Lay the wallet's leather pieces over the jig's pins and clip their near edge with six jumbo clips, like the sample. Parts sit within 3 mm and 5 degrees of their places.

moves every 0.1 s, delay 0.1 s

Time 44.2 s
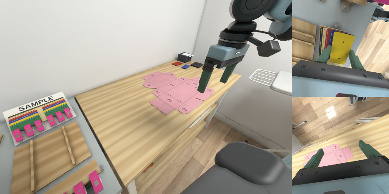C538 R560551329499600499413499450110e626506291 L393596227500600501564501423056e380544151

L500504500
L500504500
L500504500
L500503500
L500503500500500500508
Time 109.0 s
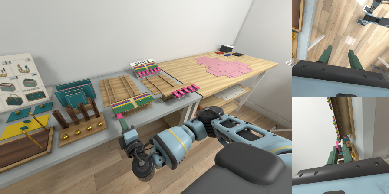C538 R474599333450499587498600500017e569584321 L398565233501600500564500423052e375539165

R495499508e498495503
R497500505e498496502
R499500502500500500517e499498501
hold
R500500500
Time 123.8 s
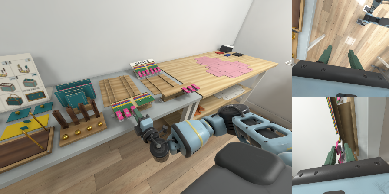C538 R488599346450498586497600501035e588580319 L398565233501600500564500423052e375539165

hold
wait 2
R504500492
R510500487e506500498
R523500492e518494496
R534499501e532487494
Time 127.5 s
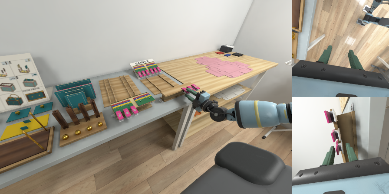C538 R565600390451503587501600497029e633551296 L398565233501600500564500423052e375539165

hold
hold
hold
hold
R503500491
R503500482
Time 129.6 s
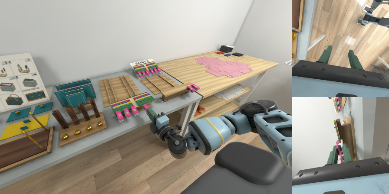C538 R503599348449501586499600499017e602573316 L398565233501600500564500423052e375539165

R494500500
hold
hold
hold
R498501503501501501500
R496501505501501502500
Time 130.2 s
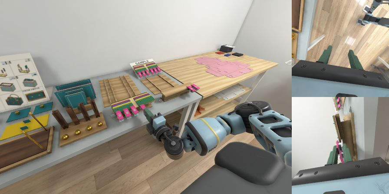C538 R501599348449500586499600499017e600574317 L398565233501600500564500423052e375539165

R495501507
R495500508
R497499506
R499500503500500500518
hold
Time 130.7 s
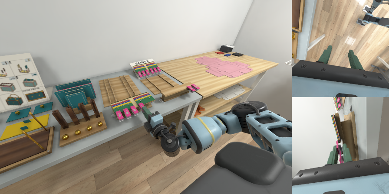C538 R499599351450499587497600500018e599575318 L398565233501600500564500423052e375539165

hold
hold
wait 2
R504500493
R510500488
R522500492e519491494
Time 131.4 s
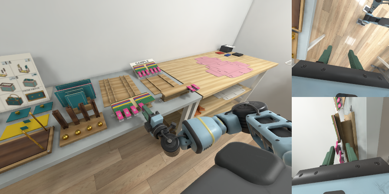C538 R501600349450499587497600500035e601575317 L398565233501600500564500423052e375539165

R534499502500499499500
R541499513
R544500521
R545500525500499500500
R545500526500498499500
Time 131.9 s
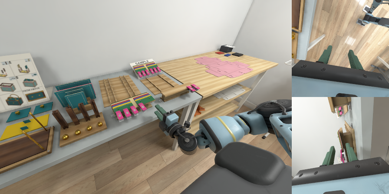C538 R521600355449500586498600499035e620564308 L398565233501600500564500423052e375539165

R545500525
R544500524499499499500
R544500525
R545499525500499499500
R544499524
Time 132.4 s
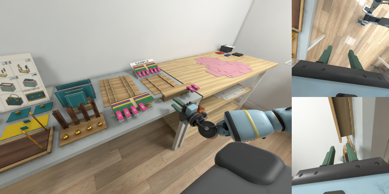C538 R545600369447501585500600499035e632552297 L398565233501600500564500423052e375539165

R545499525500499499500
R544500525
R544500524499499500500
R538500521499499500500
R533500518
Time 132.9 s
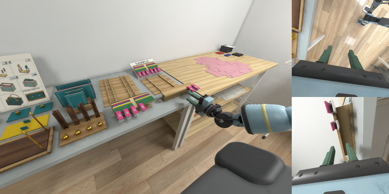C538 R570600383446502584501600498035e636547291 L398565233501600500564500423052e375539165

R523500513
R515500508500500499500
R508500504
R504499502500500500500
hold
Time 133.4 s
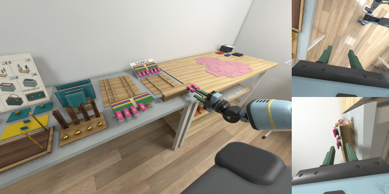C538 R579600388445503584502600498035e637547291 L398565233501600500564500423052e375539165

hold
hold
hold
R496501505500501501500
R493502511
R492502512
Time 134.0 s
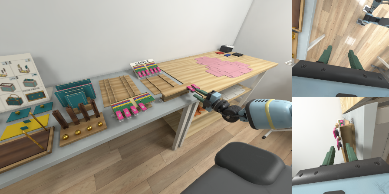C538 R578600391446502584501600498035e636548293 L398565233501600500564500423052e375539165

R493501510
R496500506
R498500503
hold
hold
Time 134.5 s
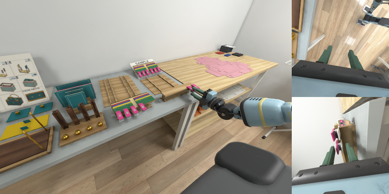C538 R575600394446502584501600498035e634550295 L398565233501600500564500423052e375539165

R500500500500500500479
hold
hold
hold
hold
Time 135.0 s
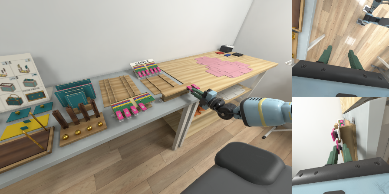C538 R575600394446502584501600498017e634550295 L398565233501600500564500423052e375539165

hold
R501500491
R497500482
R480500476
R461500474
R452500474
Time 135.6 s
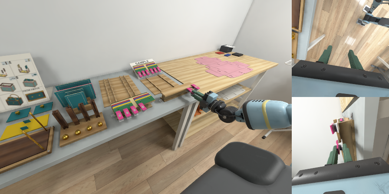C538 R570600385446502584501600498017e635548293 L398565233501600500564500423052e375539165

R452500474
R451500473
R451500473501500501500
R451500473
R452500474e482518518
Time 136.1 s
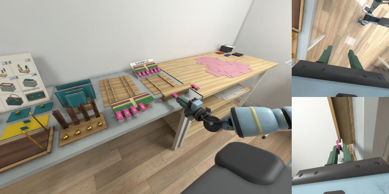C538 R543600370446501584500600498017e630556299 L398565233501600500564500423052e375539165

R452500474
R451499474
R455500475
R460500478
R471500484
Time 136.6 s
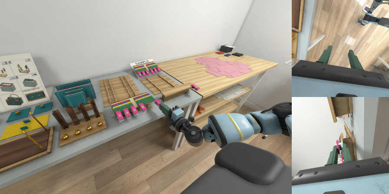C538 R517600356446501584500600499016e617568309 L398565233501600500564500423052e375539165

R482500489e484509508
R491500494
R495500498
hold
hold
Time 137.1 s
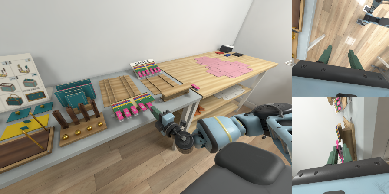C538 R510600352446501584500600499016e612571311 L398566233501600500564500423052e375539165

hold
R500500501501500502500
R499500503502499504500
R496500507
R494499511
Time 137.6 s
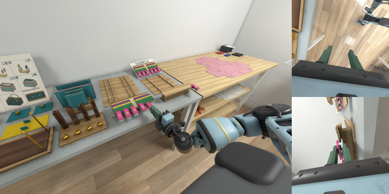C538 R509600353445498584496600500016e611572311 L398566233501600500564500423052e375539165

R495499509
R498500504500500500518
hold
R500500500
hold
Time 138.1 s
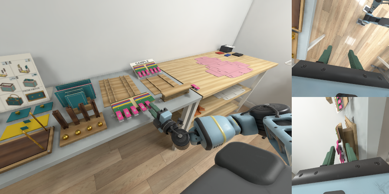C538 R508600356445497583496600501034e610572312 L398566233501600500564500423052e375539165

hold
hold
R504500493
R510500488
R524500494
R536500505
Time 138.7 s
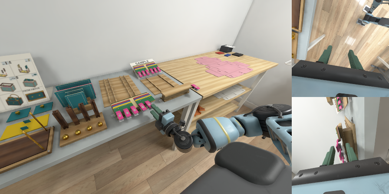C538 R513600353445498584496600500034e615570310 L398566233501600500564500423052e375539165

R542500515499500499500
R544499522
R544499525
R545500526500500499500
R545500526
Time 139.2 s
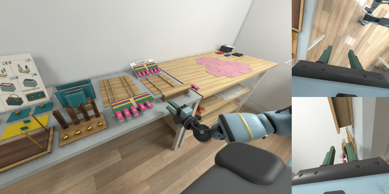C538 R537600365445499584498600499034e629557300 L398566233501600500564500423052e375539165

R545499525
R545499525499500499500
R545500525
R544500525
R545500526500500499500
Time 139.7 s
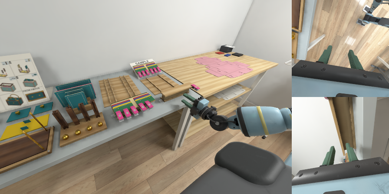C538 R562600379445501584499600499034e635549293 L398566233501600500564500423052e375539165

R544500525
R543500524499500499500
R539499522
R533499519
R524500514
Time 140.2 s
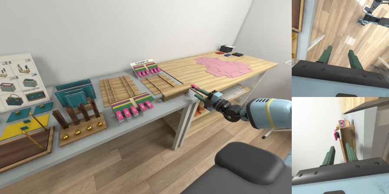C538 R584600392445502583501600498034e636547292 L398566233501600500564500423052e375539165

R515501508499500500500
R507500504
R503500502
R501500501
hold
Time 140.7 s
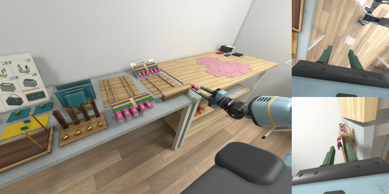C538 R589600394445503583501600497034e636547292 L398566233501600500564500423052e375539165

hold
R498500501501503500500
R496501503501505500500
R493501507500505500500
R491501511500504499500
R492501511500503499500
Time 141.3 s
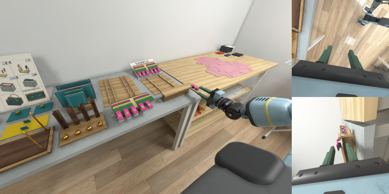C538 R586600396450502587501600498034e635549294 L398566233501600500564500423052e375539165

R495500509
R498499505
R499500502
R499500501
hold
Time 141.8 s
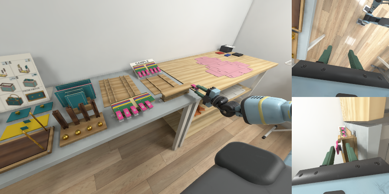C538 R584601400452503588501600498034e634551295 L398566233501600500564500423052e375539165

hold
R500500500500500500479
hold
hold
hold
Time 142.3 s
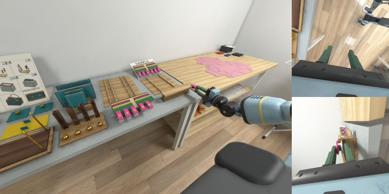C538 R584600400452503588501600498017e634551295 L398566233501600500564500423052e375539165

hold
hold
R503500492
R503500484
R489500478
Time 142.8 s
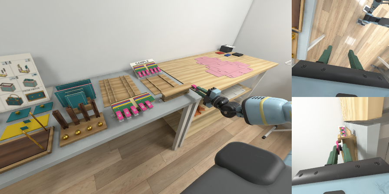C538 R585600396452503588501600498017e635549293 L398566233501600500564500423052e375539165

R471500475500499501500
R460500474
R456500475
R455500476
R455500476501500501500
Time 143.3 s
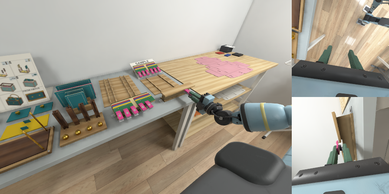C538 R564600382451502587501600497017e635549294 L398566233501600500564500423052e375539165

R455500476
R455500476
R456500476
R456500476
R455500475e482520516
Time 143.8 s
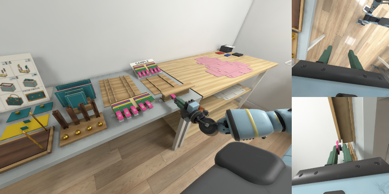C538 R540600369451501587500600498017e629559299 L398566233501600500564500423052e375539165

R456500476501500501500
R460500479
R468501482
R476500487500499500500
R485500492
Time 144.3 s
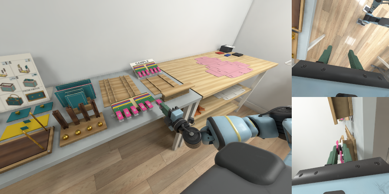C538 R520600358451500587499600499017e619570306 L398566233501600500564500423052e375539165

R492500496
hold
R499500500
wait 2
R497500502501500502500
R495500506501500503500
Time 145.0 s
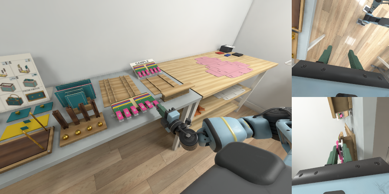C538 R518600357451500587499600499017e617572307 L398566233501600500564500423052e375539165

R494500509
R494499510
R496499507
R498500503500500500518
hold
